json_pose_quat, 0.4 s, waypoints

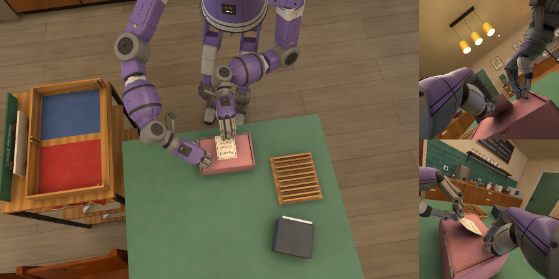R 579 26 925, -13 43 -89, 42 84 34, 1, tips 16 40 124, 21 56 126, 4 56 125, -12 57 122. L 502 75 955, 75 25 -62, -58 -19 -79, 0, tips 15 -41 124, 21 -53 125, 4 -52 125, -13 -50 121. Base. Camera 888 125 2005, -33 -9 -94, -20 98 -2
{"right": {"position": [0.579, 0.026, 0.925], "rotation": [0.111, -0.197, -0.953, -0.203], "gripper": 0.001, "thumb": [0.016, 0.040, 0.124], "index": [0.021, 0.056, 0.126], "middle": [0.004, 0.056, 0.125], "ring": [-0.012, 0.057, 0.122]}, "left": {"position": [0.502, 0.075, 0.955], "rotation": [0.355, -0.729, 0.526, -0.257], "gripper": 0.000, "thumb": [0.015, -0.041, 0.124], "index": [0.021, -0.053, 0.125], "middle": [0.004, -0.052, 0.125], "ring": [-0.013, -0.050, 0.121]}, "base": [0.000, 0.000, 0.000]}

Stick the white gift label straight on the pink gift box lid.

{"right": {"position": [0.579, 0.027, 0.921], "rotation": [0.112, -0.193, -0.954, -0.203], "gripper": 0.006, "thumb": [0.014, 0.035, 0.125], "ring": [-0.013, 0.056, 0.121]}, "left": {"position": [0.525, 0.082, 0.983], "rotation": [0.403, -0.703, 0.507, -0.292], "thumb": [0.016, -0.051, 0.120], "index": [0.021, -0.048, 0.123], "middle": [0.004, -0.049, 0.124], "ring": [-0.012, -0.049, 0.121]}}
